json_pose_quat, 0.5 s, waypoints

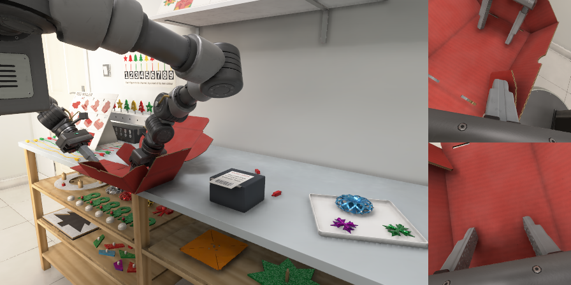R 484 -20 818, 5 51 -86, 100 -9 0, 69. L 417 127 870, 19 -71 -68, -97 -26 0, 0. Base. Camera -158 -708 1149, 83 51 -22, 52 -85 1
{"right": {"position": [0.484, -0.020, 0.818], "rotation": [0.177, -0.712, -0.650, -0.195], "gripper": 0.069}, "left": {"position": [0.417, 0.127, 0.870], "rotation": [0.242, 0.727, -0.560, 0.316], "gripper": 0.000}, "base": [0.000, 0.000, 0.000]}

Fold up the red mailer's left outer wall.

{"right": {"position": [0.485, -0.020, 0.810], "rotation": [0.173, -0.714, -0.650, -0.194]}, "left": {"position": [0.428, 0.173, 0.931], "rotation": [0.253, 0.735, -0.525, 0.346]}}
